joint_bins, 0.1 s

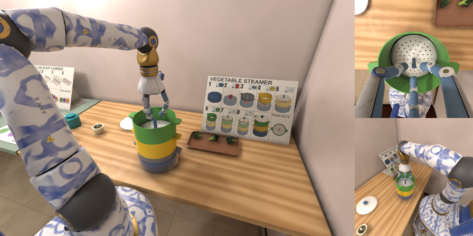R joints -82 27 -101 109 28 78 93, 412 12 232, 0 1 -100, -49 -87 0, 30, tips 0 -23 147, 20 12 147, -20 11 147. Torso joints 436. Base. Camera -88 -261 540, 81 29 -51, 32 -95 -3

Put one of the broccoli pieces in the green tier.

140 125 138 118 125 132 123 88 128 124 128 131 130 128 124 130 128 128 128 128 128
